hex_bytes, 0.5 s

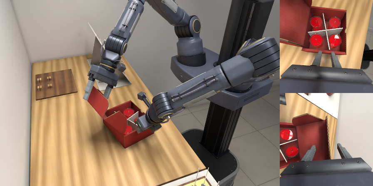R -169 511 682, -35 75 -56, -63 -64 -45, 73. L 16 647 667, -30 86 41, 81 0 59, 30. Base. Camera 726, 0 58 82, 100 0 0

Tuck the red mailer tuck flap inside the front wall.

81C63878BC32812933328800800800800800800B91800800800
